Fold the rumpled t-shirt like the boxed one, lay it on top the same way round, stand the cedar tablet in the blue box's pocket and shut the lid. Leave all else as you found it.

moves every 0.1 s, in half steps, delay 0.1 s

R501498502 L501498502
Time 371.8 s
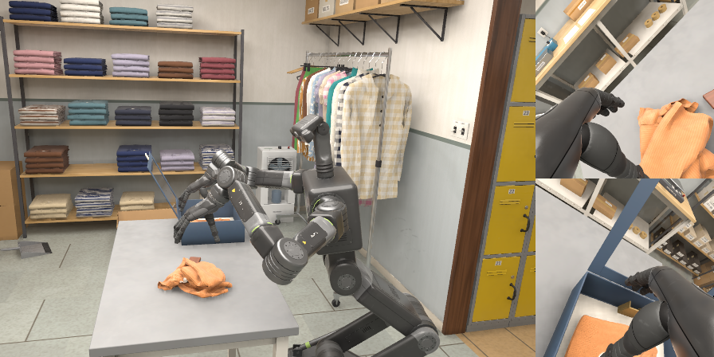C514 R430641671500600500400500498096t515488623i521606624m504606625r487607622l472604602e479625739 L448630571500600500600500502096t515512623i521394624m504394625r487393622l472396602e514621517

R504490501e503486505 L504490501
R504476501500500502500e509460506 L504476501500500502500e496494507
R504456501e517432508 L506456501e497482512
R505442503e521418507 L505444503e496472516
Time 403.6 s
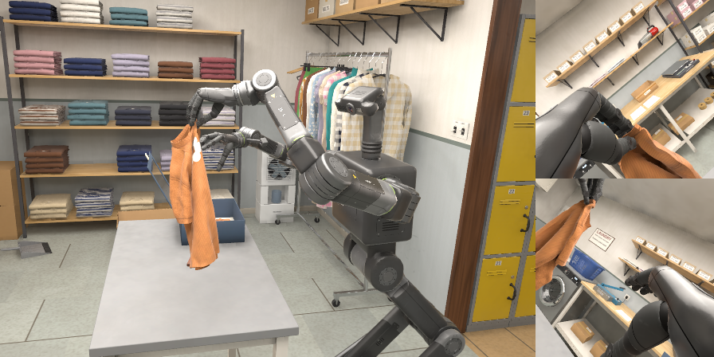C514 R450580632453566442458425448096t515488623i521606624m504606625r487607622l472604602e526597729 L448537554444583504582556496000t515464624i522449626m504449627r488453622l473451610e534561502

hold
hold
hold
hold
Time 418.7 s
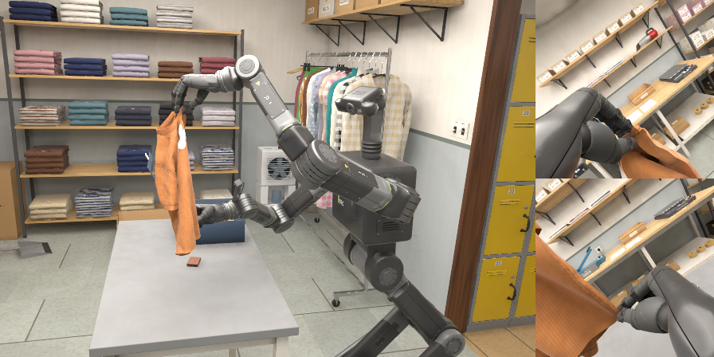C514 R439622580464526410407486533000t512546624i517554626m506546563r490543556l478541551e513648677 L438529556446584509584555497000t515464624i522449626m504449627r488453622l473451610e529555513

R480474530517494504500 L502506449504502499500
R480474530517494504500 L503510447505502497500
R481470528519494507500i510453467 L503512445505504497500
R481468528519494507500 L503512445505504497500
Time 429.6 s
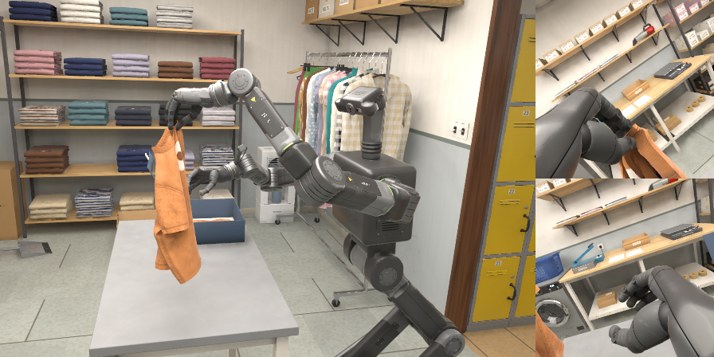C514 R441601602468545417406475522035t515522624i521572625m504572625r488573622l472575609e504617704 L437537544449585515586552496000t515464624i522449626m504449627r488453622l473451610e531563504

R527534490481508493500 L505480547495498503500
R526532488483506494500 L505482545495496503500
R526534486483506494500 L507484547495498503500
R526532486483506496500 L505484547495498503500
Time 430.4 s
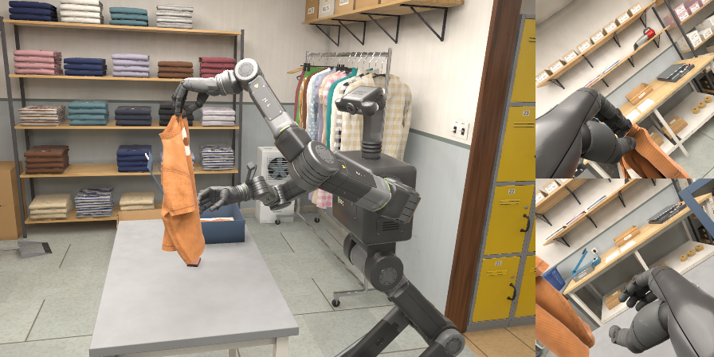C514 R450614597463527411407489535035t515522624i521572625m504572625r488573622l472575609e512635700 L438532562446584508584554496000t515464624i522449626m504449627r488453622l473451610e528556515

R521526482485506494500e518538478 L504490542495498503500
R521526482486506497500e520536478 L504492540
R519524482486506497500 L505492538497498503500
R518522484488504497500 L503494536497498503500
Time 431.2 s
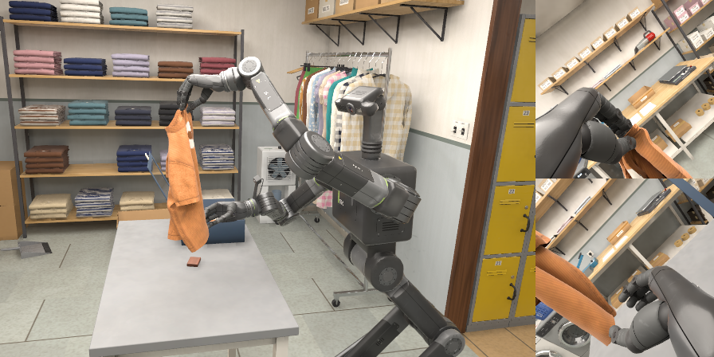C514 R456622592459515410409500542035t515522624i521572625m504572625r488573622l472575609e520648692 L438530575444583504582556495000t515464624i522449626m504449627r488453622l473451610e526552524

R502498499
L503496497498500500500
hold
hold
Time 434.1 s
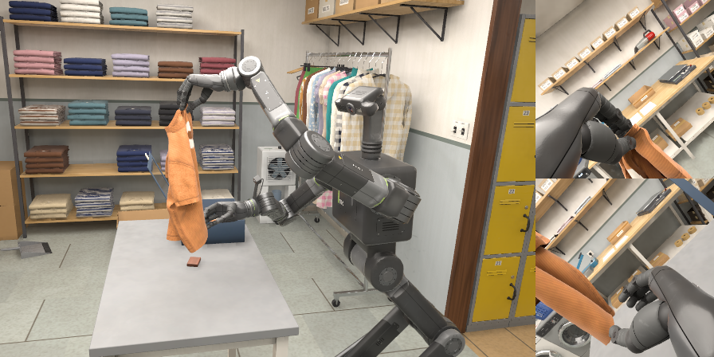C514 R456622591459515410409500542035t515522624i521572625m504572625r488573622l472575609e520648691 L438530575444583503583556495000t515464624i522449626m504449627r488453622l473451610e526551524

L511500488502516500500
R502498499 L511500488502518500500
L511500488500520500500
L512498486500520500500
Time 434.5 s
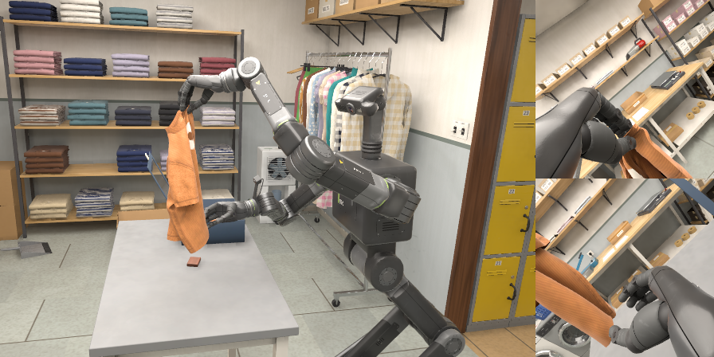C514 R456622591459515410409500542035t515522624i521572625m504572625r488573622l472575609e520648691 L439530573445583510582556486000t515464624i522449626m504449627r488453622l473451610e526554520

L512498486500522502500
L512498486500522502500
L512500486500524500500
L514498485500524500500
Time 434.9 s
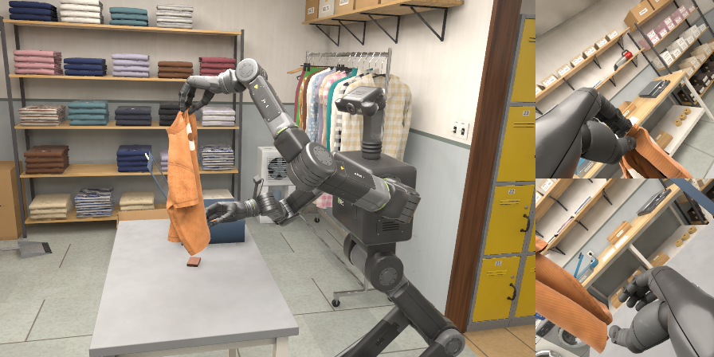C514 R456622591459515410409500542035t515522624i521572625m504572625r488573622l472575609e520648691 L441530571446582517578557475000t515464624i522449626m504449627r488453622l473451610e527557516

L513500483500524500500
L512500484500524500500
L512498484500526500500
L514500485500526500500
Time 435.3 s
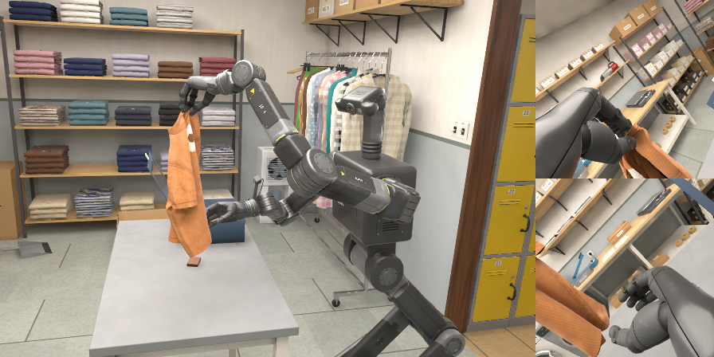C514 R456622591459515410409500542035t515522624i521572625m504572625r488573622l472575609e520648691 L443531569450583526573556462000t515464624i522449626m504449627r488453622l473451610e527560513

L514500485500526500500
L514500485500526500500
L512500486500526500500
L512500486500526500500
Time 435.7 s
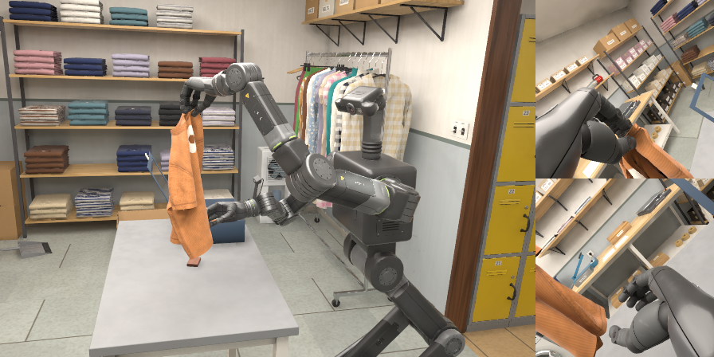C514 R456622591459515410409500542035t515522624i521572625m504572625r488573622l472575609e520648691 L445531566455583534566556450000t515463624i522449626m504449627r488453622l473451610e527563512

L514500487500526500500
L514498485500526500500
L512500484500526500500
L512500486500526500500
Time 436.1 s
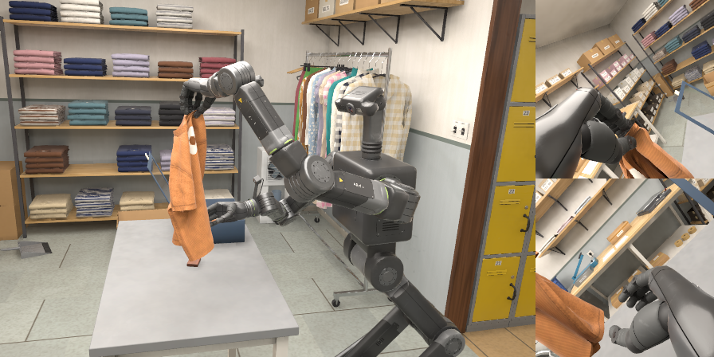C514 R456622591459515410409500542035t515522624i521572625m504572625r488573622l472575609e520648691 L447531563462583541556556440000t515463624i522449626m504449627r488453622l473451610e526564513

L511500488500526500500
L511500488500524500500
L512498486500524500500
L511498488500522500500
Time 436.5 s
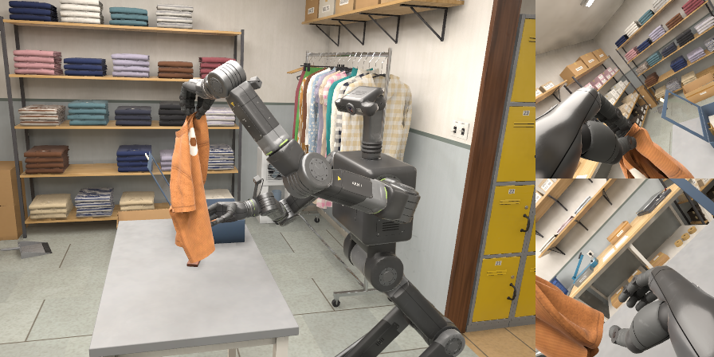C514 R456622591459515410409500542035t515522624i521572625m504572625r488573622l472575609e520648691 L449532561469582547545557431000t515463624i522449626m504449627r488453622l473451610e525562515

L511498488500522500500
L511500488500520500500
L511500488498520500500
L509500490498518501500
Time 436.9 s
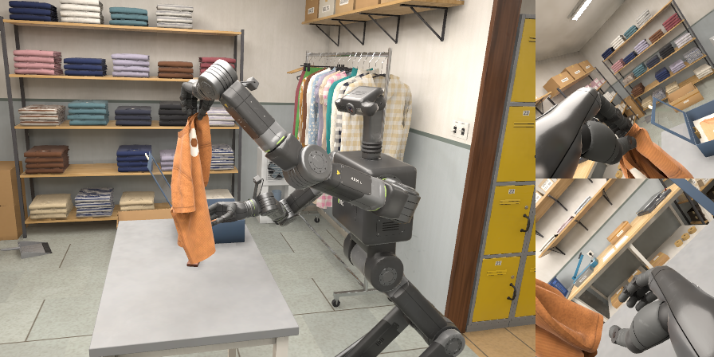C514 R456622591459515410409500542035t515522624i521572625m504572625r488573622l472575609e520648691 L451532559476582552535557426000t515463624i522449626m504449627r488453622l473451610e524558519

L508498494500516502500
L507498496500512500500e518440554
L509498498e514452543
Le509474523
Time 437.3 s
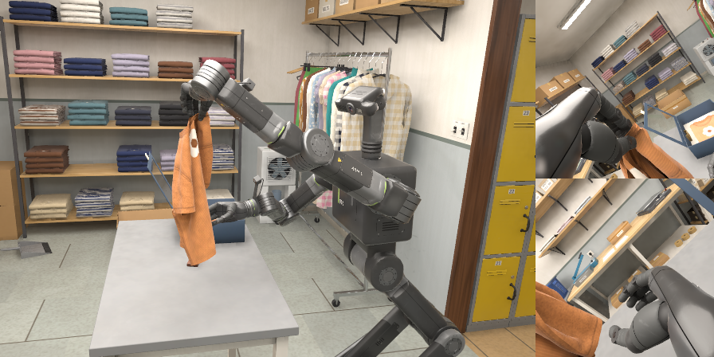C514 R456622591459515410409500542035t515522624i521572625m504572625r488573622l472575609e520648691 L452532558481582554527557423000t515463624i522449626m504449627r488453622l473451610e526549527

hold
hold
hold
hold
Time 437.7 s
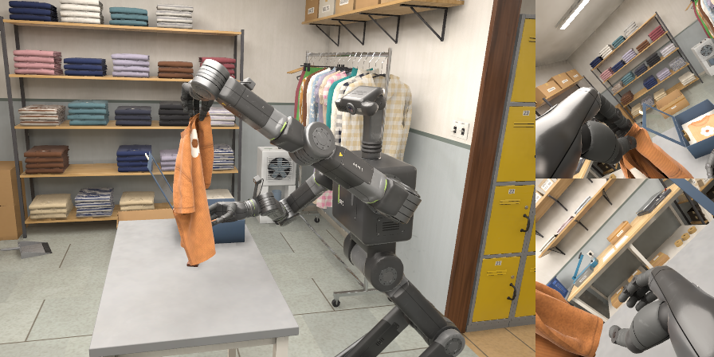C514 R456622591459515410409500542035t515522624i521572625m504572625r488573622l472575609e520648691 L452532558481583553527556422000t515463624i522449626m504449627r488453622l473451610e527546530

hold
hold
hold
hold
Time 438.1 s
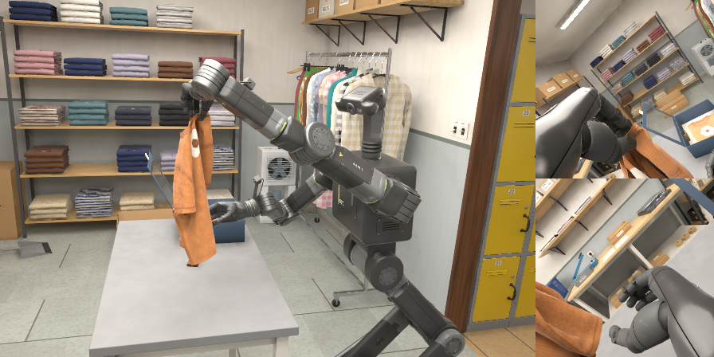C514 R456622591459515410409500542035t515522624i521572625m504572625r488573622l472575609e520648691 L452532558481583553527556422000t515463624i522449626m504449627r488453622l473451610e527546530

hold
hold
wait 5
R497494497504496501500t500498500i500502500m500502500r500502500l500502500
R489492495508492500500
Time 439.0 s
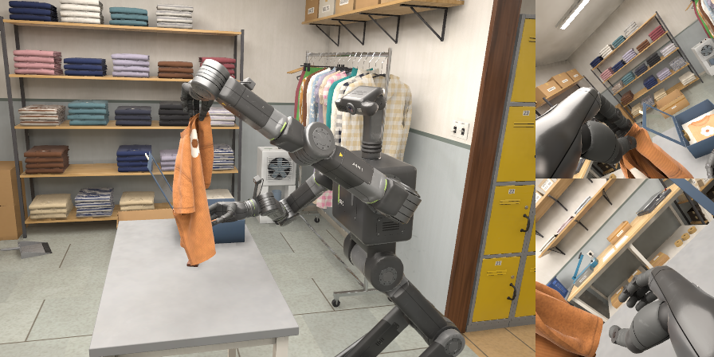C514 R456622591459515410409500542035t515522624i521572625m504572625r488573622l472575609e520648691 L452532558481583553528556422000t515463624i522449626m504449627r488453622l473451610e527546530

R483488494513488497500
R481488493514486495500
R481486493513486497500
R480486491515486498500
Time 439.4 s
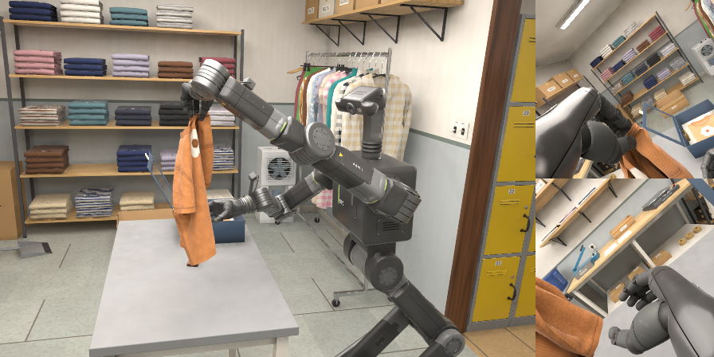C514 R453621590465522409407499535039t515520624i521574625m504574625r488575622l472576609e515642693 L452532558481583553528556422000t515463624i522449626m504449627r488453622l473451610e527546530

R480486491516484496500
R480486489517484496500
R480488489517482496500
R478488488517482496500
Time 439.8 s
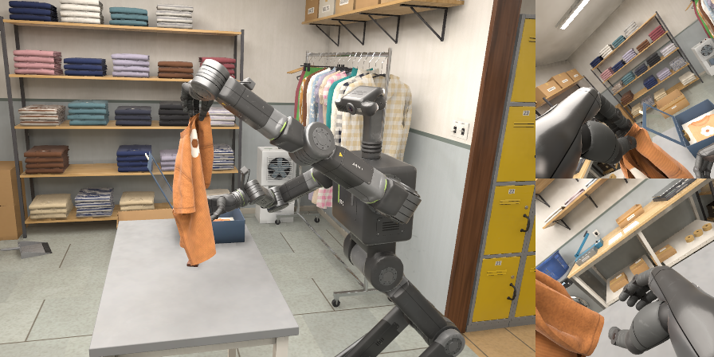C514 R449619588475532408403498525039t515520624i521574625m504574625r488575622l472576609e509634695 L452532558481583553528556422000t515463624i522449626m504449627r488453622l473451610e527546530

R479490486517482496500
R479492485517482496500e467448498
R481492485515482498500e470450497
R481492485513480497500
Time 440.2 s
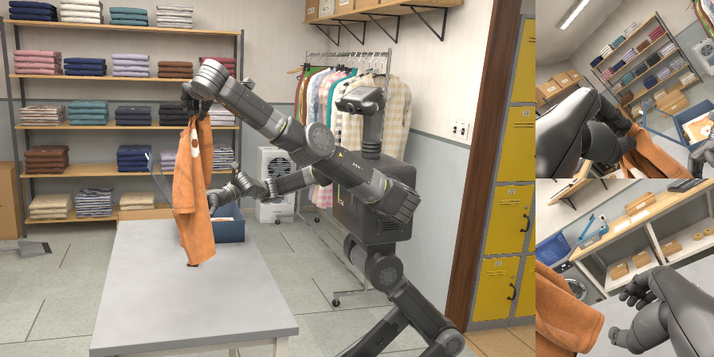C514 R445618586487543410401499514039t515520624i521574625m504574625r488575622l472576609e502625695 L452532558481583553527556422000t515463624i522449626m504449627r488453622l473451610e527546530

R482496483511478499500
R482496483506476499500
R482498483504474501500
R483498484502474500500
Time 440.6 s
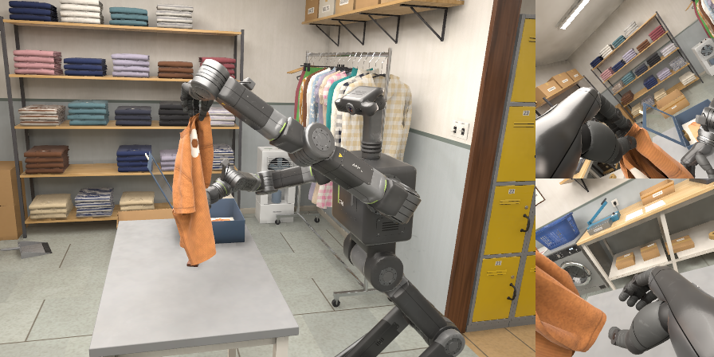C514 R442618583501549413400500499039t515520624i521574625m504574625r488575622l472576609e498617694 L452532558481583553528556422000t515463624i522449626m504449627r488453622l473451610e527546530

R484498482502474500500
R484498482502476500500
R486500482502476500500
R488502481502478500500
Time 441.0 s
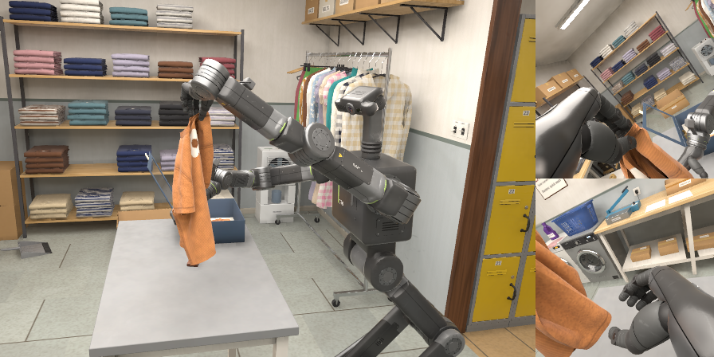C514 R438618579515550415402500482039t515520624i521574625m504574625r488575622l472576609e495612691 L452532558481583553528556422000t515463624i522449626m504449627r488453622l473451610e527546530

R488502481501478502500
R488502481501478502500
R490502483504480501500
R492502484502482500500e487496462
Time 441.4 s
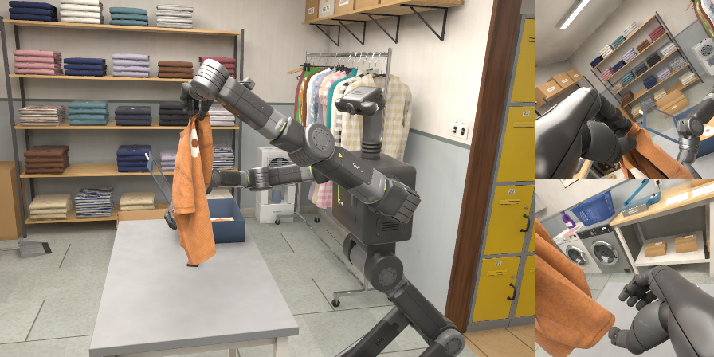C514 R436619576528551419405499467039t515520624i521574625m504574625r488575622l472576609e492612685 L452532558481583553528556422000t515463624i522449626m504449627r488453622l473451610e527546530

R494502482502482500500
R494502484502484500500
R497500489502490500500
hold
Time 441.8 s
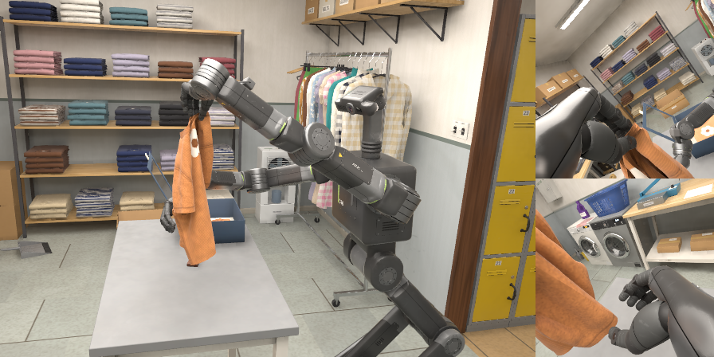C514 R434620573537552423410500456039t515520624i521574625m504574625r488575622l472576609e490611678 L452532558481583553527556422000t515463624i522449626m504449627r488453622l473451610e527546530

hold
hold
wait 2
R505502495
R509506490
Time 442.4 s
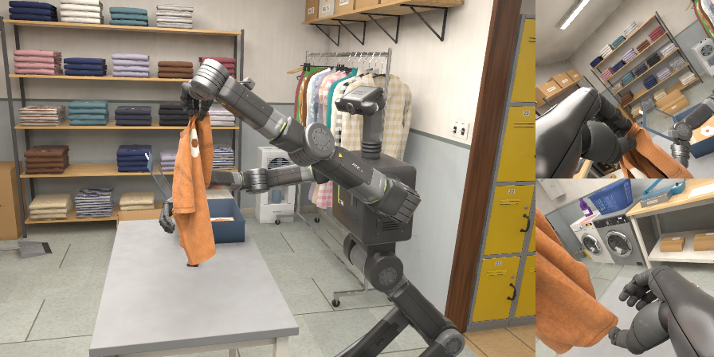C514 R434620572538553424411500455039t515520624i521574625m504574625r488575622l472576609e490611676 L452532558481583553527556422000t515463624i522449626m504449627r488453622l473451610e527546530

R513510483
R513510481
R514510479
R514510479
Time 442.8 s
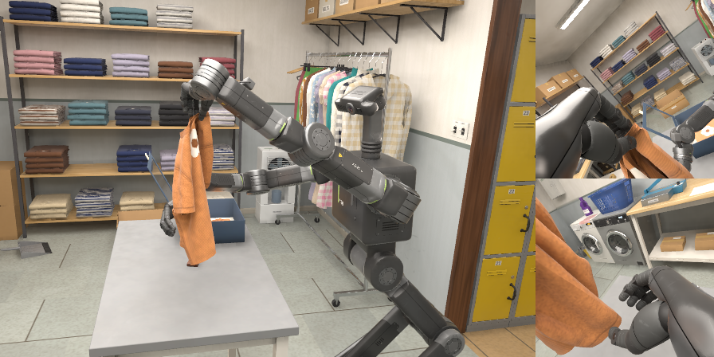C514 R436622570538553424411500455039t515520624i521574625m504574625r488575622l472576609e490612675 L452532558481583553528556422000t515463624i522449626m504449627r488453622l473451610e527546530

R514512479
R515514479
R515514479498500500500
R513510481
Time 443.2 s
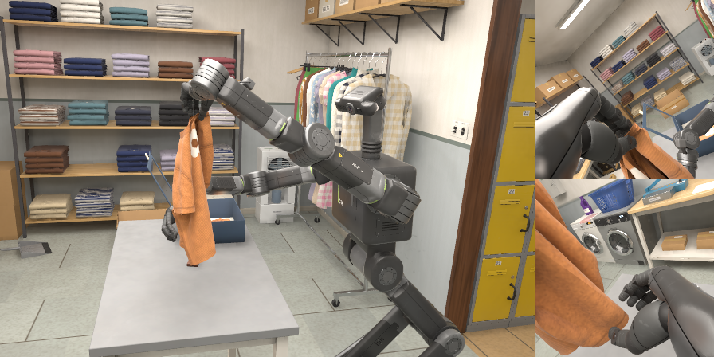C514 R438624566539553424411500455039t515520624i521574625m504574625r488575622l472576609e490614673 L452532557481583553527556422000t515463624i522449626m504449627r488453622l473451610e527546530

R511508482
R510506484
R507504489
hold
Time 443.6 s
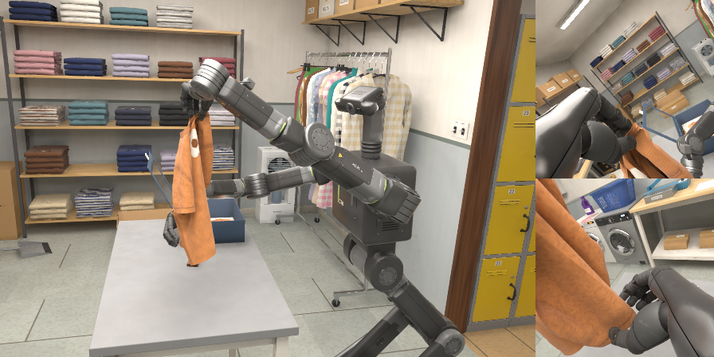C514 R440627562539552424411500455039t515520624i521574625m504574625r488575622l472576609e490615672 L452532557481583553527556422000t515463624i522449626m504449627r488453622l473451610e527546530

R502498500
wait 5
R501498502
hold
hold
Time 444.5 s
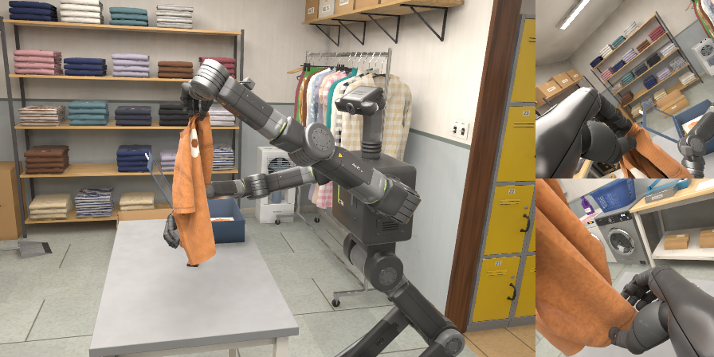C514 R440627561539552424411500455039t515520624i521574625m504574625r488575622l472576609e490615671 L452532557481583553527556422000t515463624i522449626m504449627r488453622l473451610e527546530

hold
Rt500504500i500497500m500498500r500497500l500496500
Rt500506500i500495500m500495500r500495500l500494500
Ri500495500r500495500l500494500
Rt500505500i500495500m500495500r500495500l500495500
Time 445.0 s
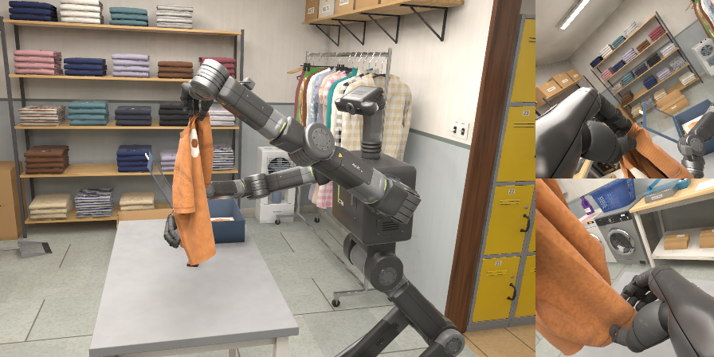C514 R440627562539552424411500455031t515524624i521570625m504571625r488571622l472572609e490616671 L452532557481583553527556422000t515463624i522449626m504449627r488453622l473451610e527546530

Rt500504500i500495500m500495500r500495500l500495500
Rt500504500i500495500m500495500r500495500l500495500
Rt500504500i500495500m500495500r500495500l500495500
Rt500504500i500495500m500495500r500495500l500495500
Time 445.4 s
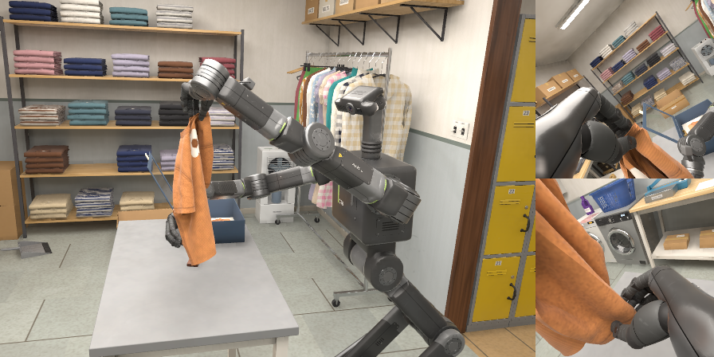C514 R440627562539552424411500455020t515529625i521564625m504565625r488565622l472566609e490616671 L452532557481583553527556422000t515463624i522449626m504449627r488453622l473451610e527546530

Rt500504500i500495500m500495500r500494500l500495500
Rt499505500i500495500m500495500r500494500l501495500
Rt499505500i500495500m500495500r500494500l501495500
Rt500505500i500495500m500495500r500494500l500495500
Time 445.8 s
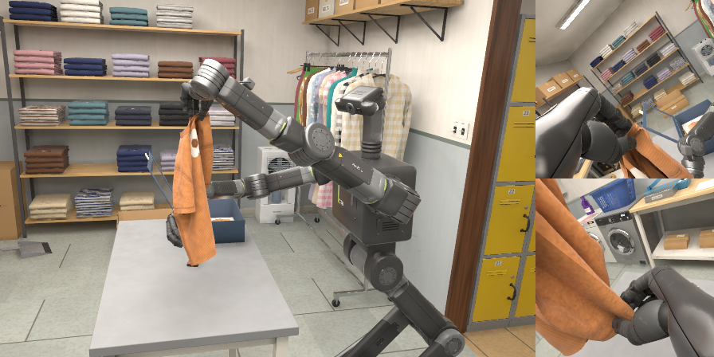C514 R440627562539552424411500455009t515534625i521558626m504559625r488558622l472559609e490616671 L452532557481583553527556422000t515463624i522449626m504449627r488453622l473451610e527546530

Rt500505500i500494500m500495500r500494500l500495500
Rt500505500i500494500m500495500r500494500l500495500
Rt500506500i500493499m500495500r500494500l500495500
Rt500508499i500493498m500494500l500495500
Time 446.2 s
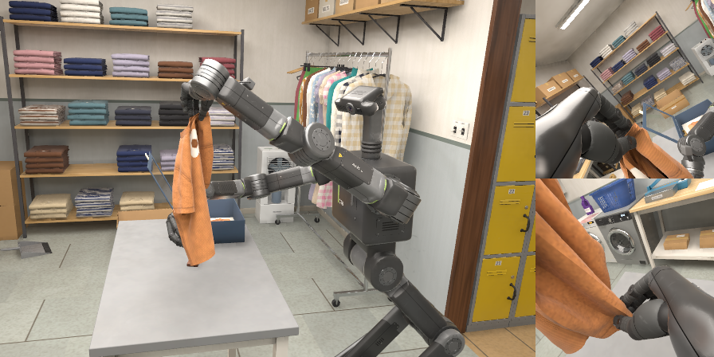C514 R440627562539552424411500455001t515537625i521554627m504553626r488551622l472553609e490615671 L452532557481583553528556422000t515463624i522449626m504449627r488453622l473451610e527546530

Rt500507499i500495498m500496499
Rt502522492i498486495m501494497
Rt505538481i497478490m501490494
Rt507548470i496471485m501487492
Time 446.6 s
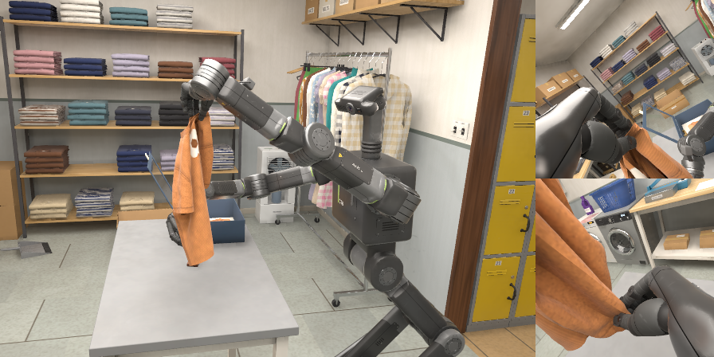C514 R440627562539552424411500455000t515539626i521553626m504551626r488547622l472549609e490615671 L452532557481583553528556422000t515463624i522449626m504449627r488453622l473451610e527546530

Ri497471485
hold
hold
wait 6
R498494508501500502500 L504500491500498500500e498518483
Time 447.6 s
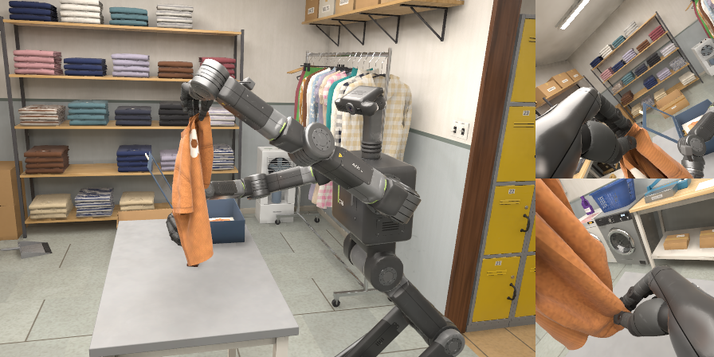C514 R440627562539552424411500455000t516540625i522553626m508551626r488547622l472549609e490615671 L452532557481583553528556422000t515463624i522449626m504449627r488453622l473451610e527546530

R494492515505500505500 L504500483500494498500e496530468
R490490522506500508500 L504502474501490496500e494536457
R490490522506500508500 L505502472501490496500e500528465
R489488526506502508500 L505502470503490497500
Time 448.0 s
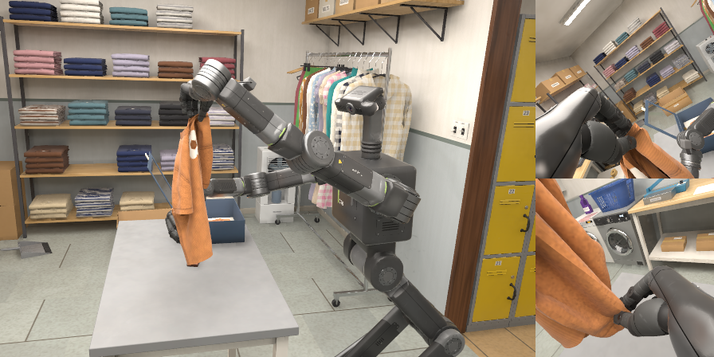C514 R438626564537555425411498455000t516540625i522553626m508551626r488547622l472549609e490614673 L452533554481583553532556424000t515463624i522449626m504449627r488453622l473451610e526550525

R489486528506502508500 L505502470503490497500
R489484528506502508500 L504504468501488496500
R487482528506500508500 L502504467501488496500
R487480530506502508500 L500506467501488494500
